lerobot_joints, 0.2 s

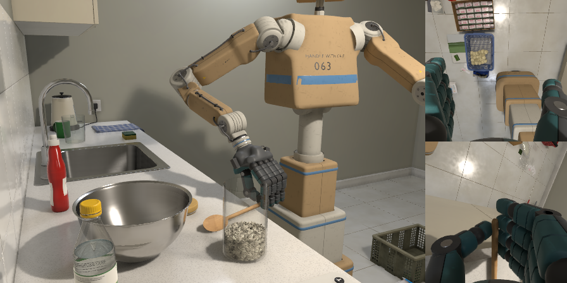R joints -36 52 118 54 -39 -15, 311 -415 13, 53 21 -82, 77 30 57, 3, tips 0 -18 179, 43 11 183, 14 11 183, -14 11 183, -43 11 183. L joints 50 13 55 15 -103 97, 653 241 101, 0 0 -100, 0 -100 0, 156, tips 0 97 180, 43 -93 183, 14 -93 183, -14 -93 183, -43 -93 183. Torso joints 691. Camera 1159 -1004 425, -88 41 -22, 43 90 0
{"right_j1.pos": -36.3, "right_j2.pos": 52.1, "right_j3.pos": 118.0, "right_j4.pos": 54.1, "right_j5.pos": -39.4, "right_j6.pos": -14.8, "right_grip.pos": 2, "right_thumb_x.pos": 0.0, "right_thumb_y.pos": -18.0, "right_thumb_z.pos": 178.8, "right_index_x.pos": 42.7, "right_index_y.pos": 10.6, "right_index_z.pos": 183.0, "right_middle_x.pos": 14.2, "right_middle_y.pos": 10.7, "right_middle_z.pos": 183.0, "right_ring_x.pos": -14.2, "right_ring_y.pos": 10.7, "right_ring_z.pos": 183.0, "right_little_x.pos": -42.7, "right_little_y.pos": 10.6, "right_little_z.pos": 183.0, "left_j1.pos": 49.5, "left_j2.pos": 12.6, "left_j3.pos": 54.7, "left_j4.pos": 14.5, "left_j5.pos": -102.7, "left_j6.pos": 96.9, "left_grip.pos": 100, "left_thumb_x.pos": 0.0, "left_thumb_y.pos": 96.6, "left_thumb_z.pos": 180.2, "left_index_x.pos": 42.7, "left_index_y.pos": -93.4, "left_index_z.pos": 183.4, "left_middle_x.pos": 14.2, "left_middle_y.pos": -93.4, "left_middle_z.pos": 183.4, "left_ring_x.pos": -14.2, "left_ring_y.pos": -93.4, "left_ring_z.pos": 183.4, "left_little_x.pos": -42.7, "left_little_y.pos": -93.4, "left_little_z.pos": 183.4, "t1.pos": 690.8}

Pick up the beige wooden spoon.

{"right_j1.pos": -36.7, "right_j2.pos": 50.8, "right_j3.pos": 119.1, "right_j4.pos": 52.3, "right_j5.pos": -40.3, "right_j6.pos": -14.0, "right_grip.pos": 0, "right_thumb_x.pos": 0.0, "right_thumb_y.pos": -3.0, "right_thumb_z.pos": 173.3, "right_index_x.pos": 42.7, "right_index_y.pos": 3.2, "right_index_z.pos": 180.5, "right_middle_x.pos": 14.2, "right_middle_y.pos": 3.2, "right_middle_z.pos": 180.5, "right_ring_x.pos": -14.2, "right_ring_y.pos": 2.2, "right_ring_z.pos": 180.0, "right_little_x.pos": -42.7, "right_little_y.pos": 3.1, "right_little_z.pos": 180.0, "left_j1.pos": 49.5, "left_j2.pos": 12.7, "left_j3.pos": 54.8, "left_j4.pos": 14.6, "left_j5.pos": -102.7, "left_j6.pos": 96.9, "left_grip.pos": 100, "left_thumb_x.pos": 0.0, "left_thumb_y.pos": 96.6, "left_thumb_z.pos": 180.2, "left_index_x.pos": 42.7, "left_index_y.pos": -93.4, "left_index_z.pos": 183.4, "left_middle_x.pos": 14.2, "left_middle_y.pos": -93.4, "left_middle_z.pos": 183.4, "left_ring_x.pos": -14.2, "left_ring_y.pos": -93.4, "left_ring_z.pos": 183.4, "left_little_x.pos": -42.7, "left_little_y.pos": -93.4, "left_little_z.pos": 183.4, "t1.pos": 690.8}
